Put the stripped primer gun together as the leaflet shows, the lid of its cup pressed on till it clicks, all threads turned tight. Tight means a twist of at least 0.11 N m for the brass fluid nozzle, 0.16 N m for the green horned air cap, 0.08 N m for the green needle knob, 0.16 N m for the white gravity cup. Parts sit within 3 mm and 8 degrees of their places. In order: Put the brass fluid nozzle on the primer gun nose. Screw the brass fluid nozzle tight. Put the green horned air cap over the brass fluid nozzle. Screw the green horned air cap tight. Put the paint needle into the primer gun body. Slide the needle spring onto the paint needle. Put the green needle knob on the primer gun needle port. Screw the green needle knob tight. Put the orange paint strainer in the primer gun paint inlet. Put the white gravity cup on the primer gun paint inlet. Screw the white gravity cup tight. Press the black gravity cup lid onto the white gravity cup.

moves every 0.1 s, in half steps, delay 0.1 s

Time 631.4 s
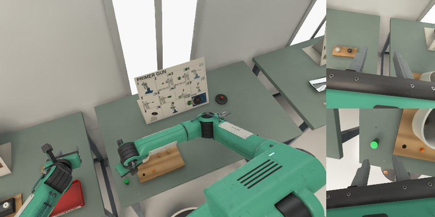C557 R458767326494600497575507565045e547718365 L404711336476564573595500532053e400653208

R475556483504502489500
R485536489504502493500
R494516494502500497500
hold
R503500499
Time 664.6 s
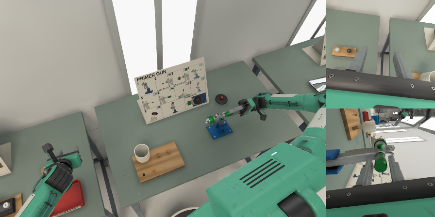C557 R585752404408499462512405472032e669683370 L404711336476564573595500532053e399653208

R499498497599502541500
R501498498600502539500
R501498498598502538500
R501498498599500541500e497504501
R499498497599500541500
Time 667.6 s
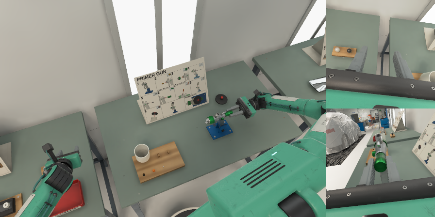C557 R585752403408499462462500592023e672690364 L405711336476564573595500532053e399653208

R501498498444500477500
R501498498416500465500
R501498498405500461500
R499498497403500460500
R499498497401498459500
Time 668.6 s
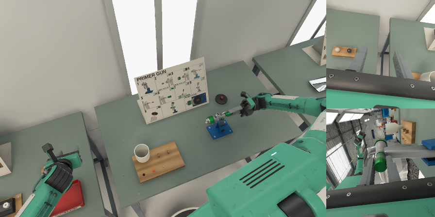C557 R585752403407499462506598484023e671687367 L404711336476564573595500532053e399653208

R499498497401500459500
R499498497403500460500
R499498497403498460500
R499498497403500460500
R499498497403500460500e491494511
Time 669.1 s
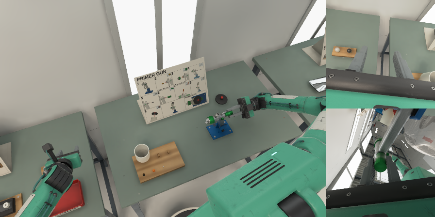C557 R585752404407500462534540415023e671686367 L404711336476564573595500532053e399653208

R499500497403498460500
R499500497403498460500
R499500497400498461500
R499500497403498460500
R499500497403498460500
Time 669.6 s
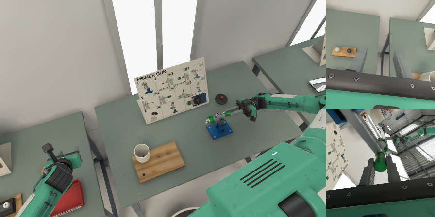C557 R585752404407499462532447422023e670684369 L404711336476564573595500532053e399653208

R499500497403500460500
R500500496401500459500
R500500496400498461500
R500500496402498462500e492494509
R500500496403498460500
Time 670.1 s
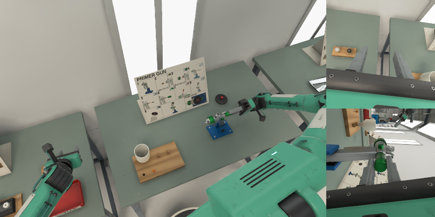C557 R584752404407499462502400497023e669683370 L404711336476564573595500532053e399653208

R499500497420498467500
R500500496457500482500
R500500496489500496500
hold
R500500496500500500500
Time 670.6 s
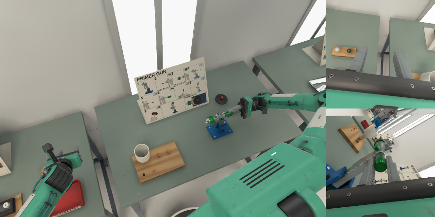C557 R584752404407499462487407533023e669682371 L404711336476564573595500532053e400653208

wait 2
R500500496502500501510
R500500496502500501509
R501498498
hold
R501498498519500507500
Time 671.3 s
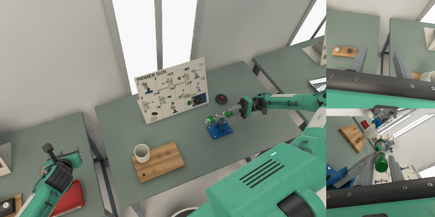C557 R585752403407499462487406533032e669682371 L404711336476564573595500532053e400653208

R499498497558500524500
R499498497587500537500
R501498498599502541500
R501496498602502540500
R501498498600502539500
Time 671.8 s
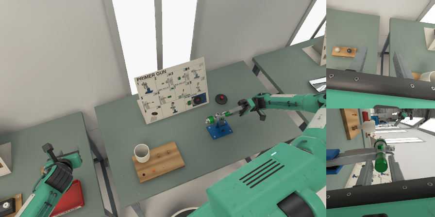C557 R585752403407499462513406470032e670684369 L404711336476564573595500532053e400653208

R499498497602500540500e497502501
R499498497602500540500
R501498498599500541500
R501500498599502541500
R501498498601502542500
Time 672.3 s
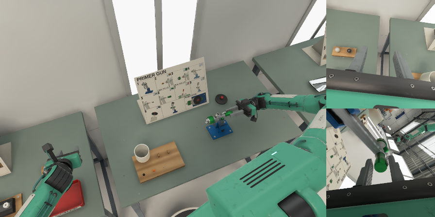C557 R585752403408499462537477410032e670685368 L404711336476564573595500532053e399653208

R501496498602502540500
R499496497602500540500
R499498497600500539500
R499500497601502542500e501502498
R501498498601502542500
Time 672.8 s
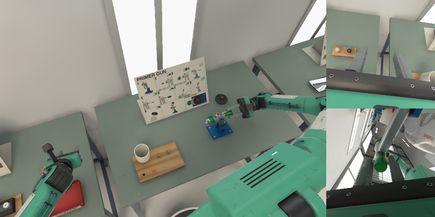C557 R584752403408500462527569433032e671686367 L404711336476564573595500532053e399653208

R501496498601500542500
R501498498602500540500
R500500496602502540500
R499498497601502542500
R501498498601500542500
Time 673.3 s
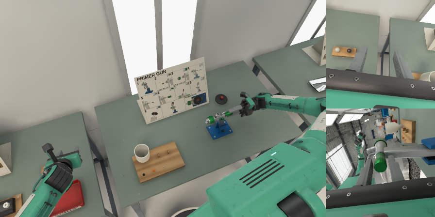C557 R585752403407500462492598519032e672688366 L404711336476564573595500532053e400653208

R501498498599500541500
R501498498602500540500
R499498497602502540500e498506499
R499498497601500542500
R499498497601500542500
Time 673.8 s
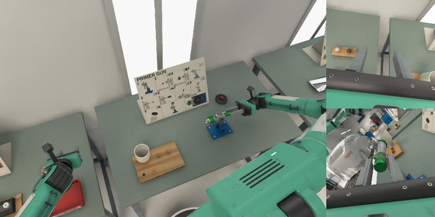C557 R584752404407500462465536586032e672689365 L404711336476564573595500532053e399653208

R499498497582500534500
R501496498543500518500
hold
hold
R499498497500500500468
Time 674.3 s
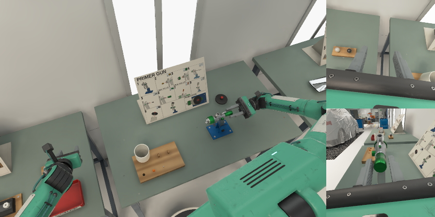C557 R585752404408499462462487592032e673690364 L404711336476564573595500532053e399653208

hold
hold
hold
R501498498495500497500
R499498497464500486500
R499498497427500470500
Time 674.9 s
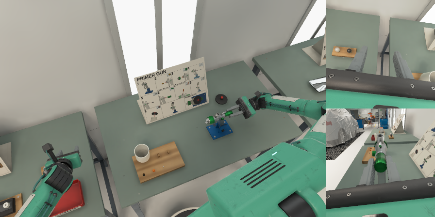C557 R585752403408499462462498592023e673690364 L404711336476564573595500532053e399653208

R499498497409500461500e494494510
R499498497405500461500
R499498497405500461500
R499498497403500460500
R499498497403500460500
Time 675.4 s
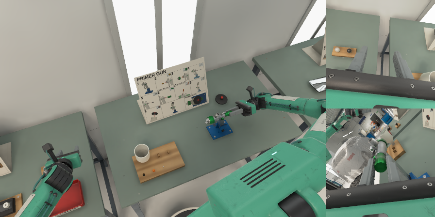C557 R584752403407499462474573563023e672688365 L404711336476564573595500532053e399653208

R499498497403498460500
R499498497403498460500e492496509
R499498497403500460500
R500498496403500460500
R500498496403500460500
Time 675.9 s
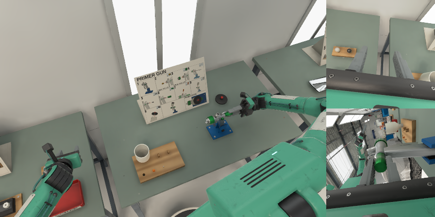C557 R584752404407499462508597479023e671687367 L404711336476564573595500532053e399653208

R500498496405498461500
R500498496405498461500
R499498497403498460500e492494509
R499498497403498460500
R499498497405498461500
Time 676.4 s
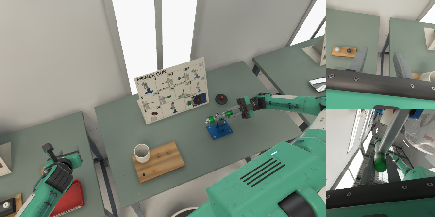C557 R584752403407500462535537414023e670685368 L405711336476564573595500532053e399653208

R499498497405500461500
R499498497403500460500
R499498497402498462500
R499498497404498463500
R499498497406498462500e492494509
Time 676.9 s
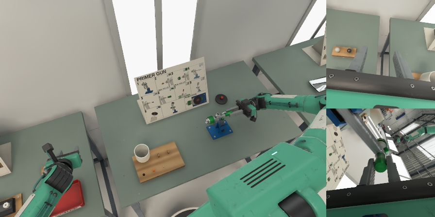C557 R584752403407499462532445423023e670684369 L405711336476564573595500532053e399653208

R499498497423498469500
R499498497444498477500
R499498497457498482500
R499498497461500484500
R499498497474500489500
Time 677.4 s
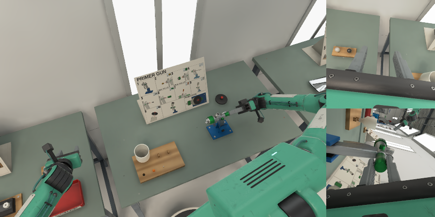C557 R584752403407500462513406468023e669683370 L405711336476564573595500532053e399653208

hold
hold
R499498497497500501514
hold
hold
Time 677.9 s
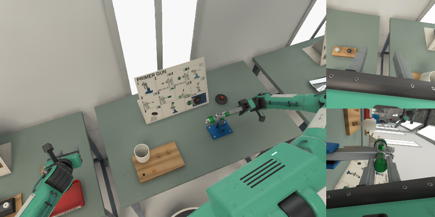C557 R584752403407499462511404476035e669683370 L404711336476564573595500532053e399653208

R501498498
hold
hold
R504498498
R509498501
R520498505
